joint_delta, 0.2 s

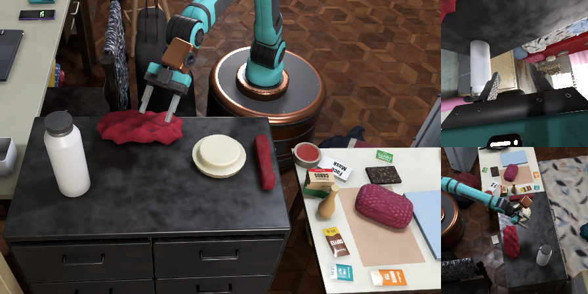R joints -14 20 74 5 36 -12, 1001 250 197, 73 24 -64, -36 93 -6, 62. Camera 1591 894 1030, -55 -39 -74, -65 76 8

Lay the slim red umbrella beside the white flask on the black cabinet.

R469471550506543477500
